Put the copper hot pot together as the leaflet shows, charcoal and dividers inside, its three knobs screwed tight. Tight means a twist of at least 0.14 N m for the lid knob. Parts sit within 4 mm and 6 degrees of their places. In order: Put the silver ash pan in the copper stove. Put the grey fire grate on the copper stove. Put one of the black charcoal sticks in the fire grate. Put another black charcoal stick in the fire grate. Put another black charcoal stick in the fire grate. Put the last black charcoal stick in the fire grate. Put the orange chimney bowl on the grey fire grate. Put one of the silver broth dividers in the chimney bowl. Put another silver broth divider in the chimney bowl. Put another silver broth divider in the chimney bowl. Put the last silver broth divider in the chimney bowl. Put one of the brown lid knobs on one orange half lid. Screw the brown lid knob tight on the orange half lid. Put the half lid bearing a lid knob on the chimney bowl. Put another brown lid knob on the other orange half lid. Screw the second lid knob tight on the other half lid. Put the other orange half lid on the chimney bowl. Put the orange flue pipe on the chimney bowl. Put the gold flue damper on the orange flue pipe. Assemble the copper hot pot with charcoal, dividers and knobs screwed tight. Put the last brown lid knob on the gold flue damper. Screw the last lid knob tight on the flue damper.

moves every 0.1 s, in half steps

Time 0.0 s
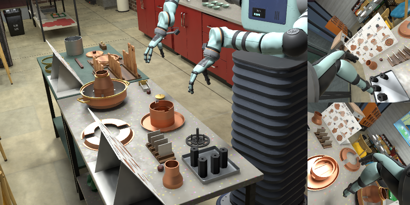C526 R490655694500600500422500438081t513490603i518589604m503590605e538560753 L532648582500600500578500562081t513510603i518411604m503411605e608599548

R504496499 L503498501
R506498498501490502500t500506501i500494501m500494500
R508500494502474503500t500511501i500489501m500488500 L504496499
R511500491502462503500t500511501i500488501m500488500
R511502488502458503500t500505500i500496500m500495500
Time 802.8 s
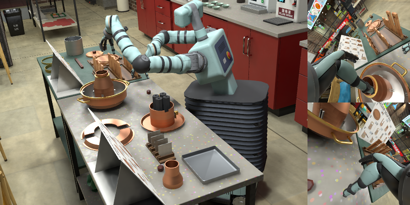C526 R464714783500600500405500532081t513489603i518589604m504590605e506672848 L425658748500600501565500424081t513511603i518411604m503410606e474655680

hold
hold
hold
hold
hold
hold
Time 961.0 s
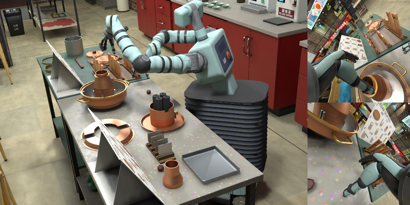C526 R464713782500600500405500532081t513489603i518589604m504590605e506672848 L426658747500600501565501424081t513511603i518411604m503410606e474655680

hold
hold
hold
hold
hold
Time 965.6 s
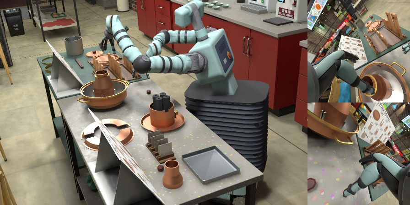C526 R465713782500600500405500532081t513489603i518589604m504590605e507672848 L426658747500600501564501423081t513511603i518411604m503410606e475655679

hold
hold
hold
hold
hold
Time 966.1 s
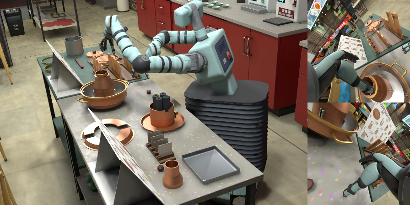C526 R464714783500600500405500533081t513489603i518589604m504590605e507672848 L425658748500600501564500423081t513511603i518411604m503410606e474655680

hold
hold
hold
hold
hold
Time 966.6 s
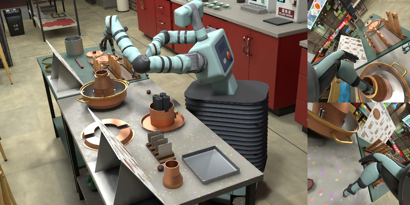C526 R464714783500600500405500533081t513489603i518589604m504590605e507672848 L425658748501600501564500423081t513511603i518411604m503410606e474655680

hold
hold
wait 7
B496504500
B488513500
B479521500
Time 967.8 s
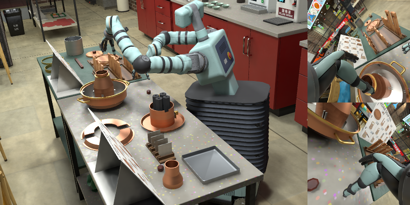C526 R466715779500600499405501533081t513489603i518589604m504590605e508672844 L427659745501600500564499423081t513511603i518411604m503410606e476655676

B476524501
B481520501
B491510500
hold
hold
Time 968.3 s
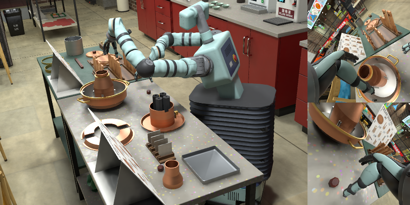C526 R469714770500600500405500533081t513489603i518589604m504590605e512673835 L430659735501600500564500423081t513511603i518411604m503410606e479655667

hold
hold
hold
hold
hold
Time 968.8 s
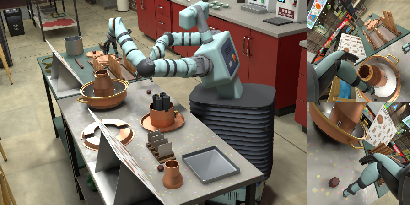C526 R469714769500600500405500532081t513489603i518589604m504590605e512672834 L431658734500600501564500423081t513511603i518411604m503410606e480655666

hold
hold
hold
hold
hold
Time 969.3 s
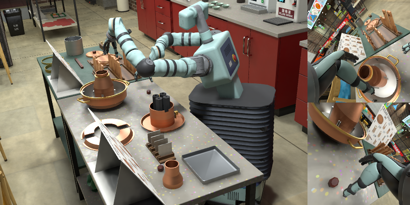C526 R469714769500600500405500532081t513489603i518589604m504590605e512672834 L431658734500600501564500423081t513511603i518411604m503410606e479655666

hold
hold
B503497500
B512489500
B521480501
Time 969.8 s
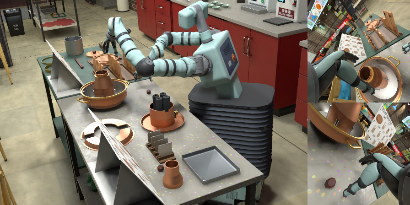C526 R468714773500600501405500532081t513489603i518589604m504590605e511672837 L429658737500600501564501424081t513511603i518411604m503410606e478655669

B524476501
B521479501
B511489500
hold
hold
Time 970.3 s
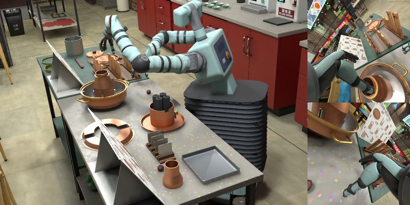C526 R464714783500600500405500532081t513489603i518589604m504590605e506672847 L425658747500600501564500424081t513511603i518411604m503410606e474655679

hold
hold
hold
hold
hold
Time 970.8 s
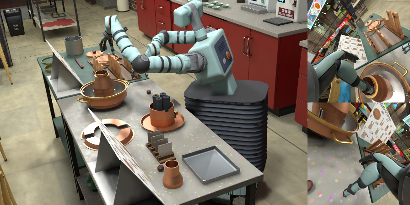C526 R463714783500600500405500532081t513489603i518589604m504590605e506672848 L425658748501600500564500424081t513511603i518411604m503410606e474655680

hold
hold
hold
hold
hold
hold
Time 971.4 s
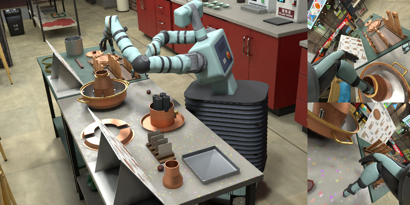C526 R464714783500600500405500532081t513489603i518589604m504590605e506672847 L425658747501600500564500424081t513511603i518411604m503410606e474655679

hold
hold
hold
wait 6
B497503500
B488511499
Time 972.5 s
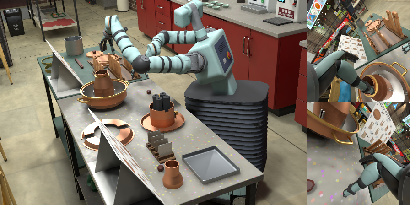C526 R464714783500600500405500532081t513489603i518589604m504590605e507672847 L425658747501600500564500424081t513511603i518411604m503410606e474655679

B479520499
B475523499
B479520499
B489510500
hold
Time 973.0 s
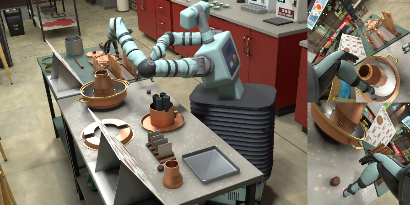C526 R471713768500600501405499532081t513489603i518589604m504590605e513672834 L432658732500600501564501423081t513511603i518411604m503410606e480655667

hold
hold
hold
hold
hold
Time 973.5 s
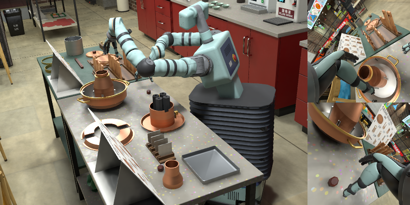C526 R470714769500600500405500532081t513489603i518589604m504590605e512672834 L431658734500600501564500423081t513511603i518411604m503410606e480655666

hold
hold
hold
hold
hold
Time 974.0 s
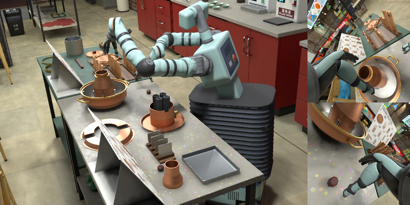C526 R470714770500600500405500533081t513489603i518589604m504590605e512672835 L431658735501600500564500423081t513511603i518411604m503410606e480655667

hold
B501499500
B509492501
B519483502
B525479502
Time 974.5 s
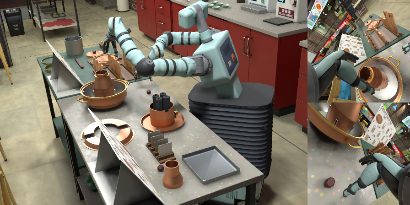C526 R468714774500600501405500532081t513489603i518589604m504590605e510672840 L429658738500600501565501424081t513511603i518411604m503410606e477655672

B523481501
B513489501
hold
hold
hold
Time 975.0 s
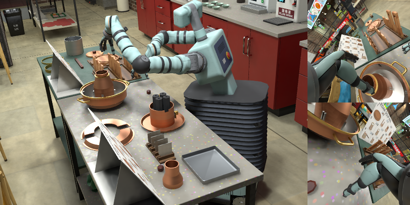C526 R464714781500600500405500532081t513489603i518589604m504590605e506672846 L426658745500600501565501424081t513511603i518411604m503410606e475655678

hold
hold
hold
hold
hold
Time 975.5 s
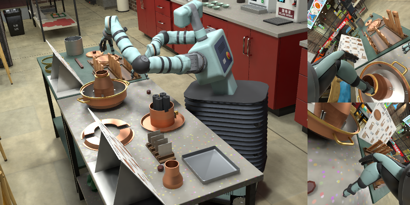C526 R463714782500600500405500532081t513489603i518589604m504590605e506672846 L425658746501600500565500424081t513511603i518411604m503410606e474655678

hold
hold
hold
hold
hold
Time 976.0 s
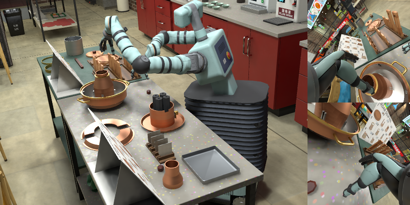C526 R463714781500600500405500532081t513489603i518589604m504590605e506672846 L425658746501600500565500424081t513511603i518411604m503410606e474655678

hold
hold
hold
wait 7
B496503500
B486511499
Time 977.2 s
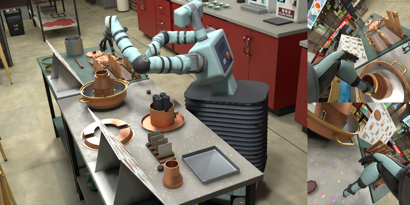C526 R464714781500600500405500532081t513489603i518589604m504590605e506672845 L425659746501600500565500424081t513511603i518411604m503410606e475655677

B477519498
B474522498
B478517498
B489508499
hold
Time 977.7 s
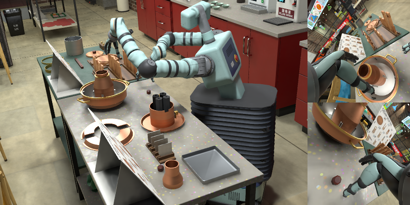C526 R472713768500600501405499532081t513489603i518589604m504590605e514672834 L433658732500600501564501423081t513511603i518411604m503410606e481655666

hold
hold
hold
hold
hold
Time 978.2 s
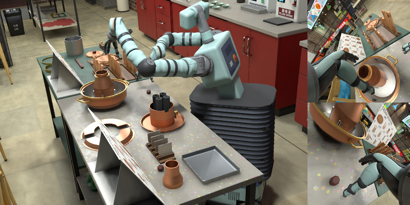C526 R471714769500600500405500532081t513489603i518589604m504590605e513672834 L432658734500600501564500423081t513511603i518411604m503410606e481655666

hold
hold
hold
hold
hold
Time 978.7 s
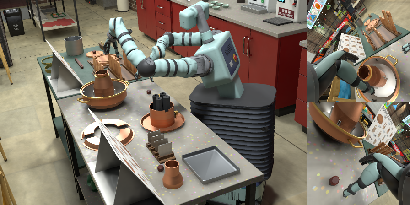C526 R470714770500600500405500533081t513489603i518589604m504590605e513672834 L432658734501600501564500423081t513511603i518411604m503410606e481655666

hold
hold
B502499500
B509492501
B519483502
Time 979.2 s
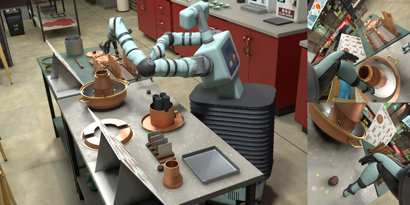C526 R470714770500600500405500532081t513489603i518589604m504590605e512672836 L431658735500600501564501423081t513511603i518411604m503410606e480655668

B526477502
B526478501
B517485501
hold
hold
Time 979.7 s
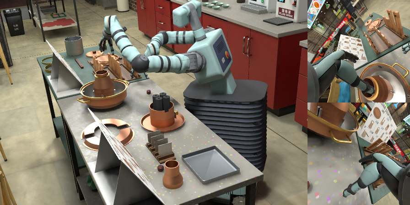C526 R463715785501600499405501532081t513489603i518589604m504590605e506672848 L424659750501600500565499424081t513511603i518411604m503410606e474655679

hold
hold
hold
hold
hold
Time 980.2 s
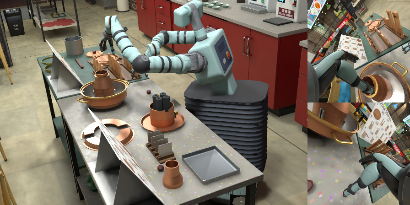C526 R463714783500600500405500532081t513489603i518589604m504590605e506672848 L424659748501600500565500424081t513511603i518411604m503410606e474655680

hold
hold
hold
hold
hold
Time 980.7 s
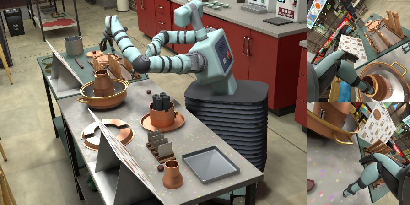C526 R464714783500600500405500532081t513489603i518589604m504590605e506672847 L425658747501600500565500424081t513511603i518411604m503410606e474655679

hold
hold
hold
hold
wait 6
B499501500
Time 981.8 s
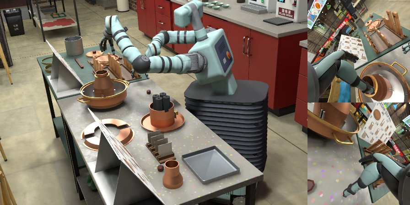C526 R464714783500600500405500532081t513489603i518589604m504590605e506672847 L425658747501600501565500424081t513511603i518411604m503410606e474655679

B493508500
B484519499
B478527499
B479526500
B486517500
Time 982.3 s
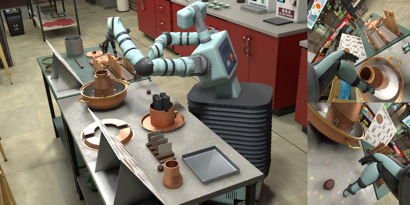C526 R467714772500600500405500532081t513489603i518589604m504590605e510672835 L429658736500600501565500424081t513511603i518411604m503410606e478655667

hold
hold
hold
hold
hold
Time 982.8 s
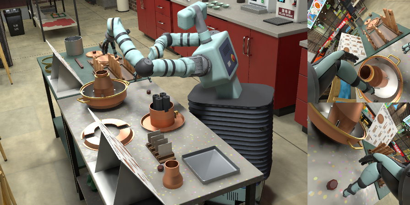C526 R468715770500600499405501532081t513489603i518589604m504590605e511672833 L429659735501600500565499424081t513511603i518411604m503410606e478655665

hold
hold
hold
hold
hold
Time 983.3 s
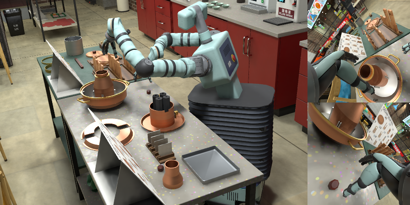C526 R468714769500600500405500532081t513489603i518589604m504590605e511672833 L429658733501600500565500424081t513511603i518411604m503410606e478655665

hold
hold
hold
B505494499
B513484498
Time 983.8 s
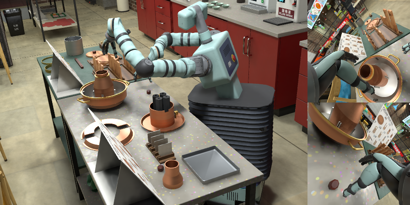C526 R468714769500600500405500532081t513489603i518589604m504590605e510672835 L429658733500600501565501424081t513511603i518411604m503410606e478655667

B520476498
B522474498
B517481498
hold
hold
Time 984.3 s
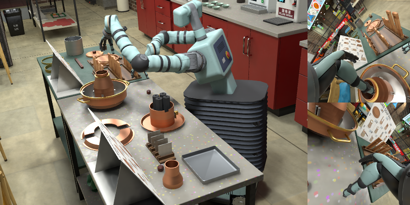C526 R463715785500600499406501533081t513489603i518589604m504590605e507672848 L424659751501600500564499423081t513511603i518411604m503410606e474655680

hold
hold
hold
hold
hold
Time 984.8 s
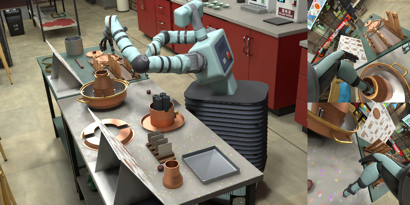C526 R464714784500600500406500533081t513489603i518589604m504590605e507672848 L425658749501600500564500423081t513511603i518411604m503410606e473655680

hold
hold
hold
hold
hold
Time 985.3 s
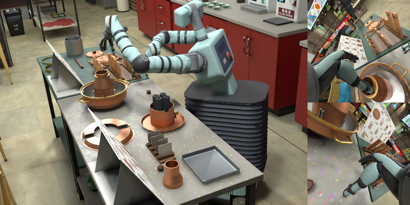C526 R464714783500600500406500533081t513489603i518589604m504590605e507672848 L425658748501600500564500423081t513511603i518411604m503410606e473655680

hold
hold
hold
hold
hold
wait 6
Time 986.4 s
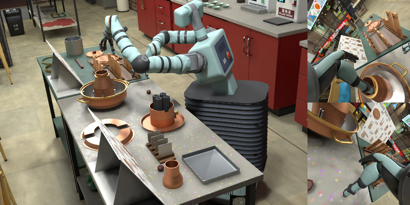C526 R464714783500600500406500533081t513489603i518589604m504590605e507672848 L425658748501600501564500423081t513511603i518411604m503410606e473655680

B497503500
B488511502
B478520503
B474524504
B477521503
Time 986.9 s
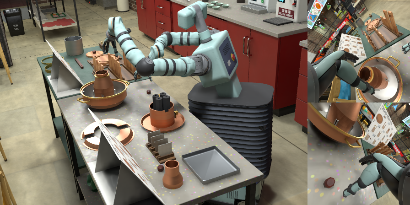C526 R470714769500600500405500532081t513489603i518589604m504590605e511672837 L431658734500600501565501424081t513511603i518411604m503410606e479655668

B487512502
hold
hold
hold
hold
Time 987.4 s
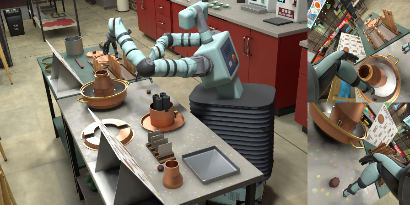C526 R469715769500600499405501532081t513489603i518589604m504590605e512673833 L431659733501600500565500424081t513511603i518411604m503410606e480656665

hold
hold
hold
hold
hold
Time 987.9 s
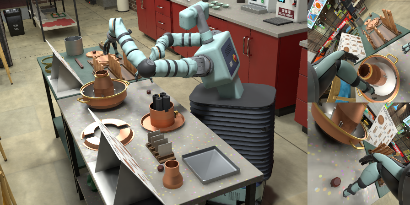C526 R470714768500600500405500532081t513489603i518589604m504590605e512672833 L431658732501600500565500424081t513511603i518411604m503410606e481655665

hold
L504496499
hold
B501499500
B509492500
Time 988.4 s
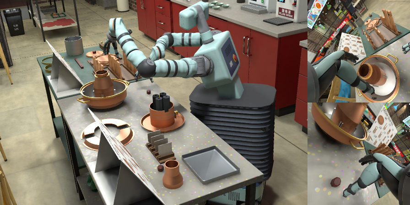C526 R470714768500600500405500532081t513489603i518589604m504590605e512672833 L431658732501600501565500424081t513511603i518411604m503410606e481655665

B520482500
B526476500
B525476500
B518483500
hold
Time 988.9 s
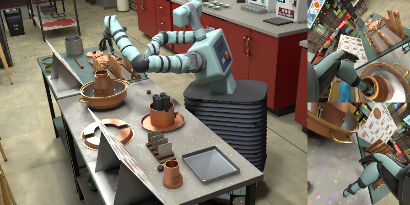C526 R462715784500600499405501532081t513489603i518589604m504590605e505672847 L424659749501600500565499424081t513511603i518411604m503410606e474655679

hold
hold
hold
hold
hold
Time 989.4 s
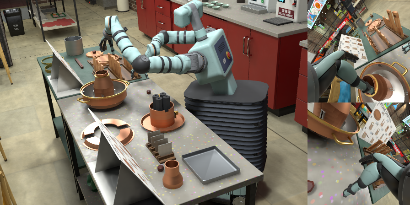C526 R463714783500600500405500532081t513489603i518589604m504590605e505672847 L424659747501600500565500424081t513511603i518411604m503410606e474655679

hold
hold
hold
hold
hold
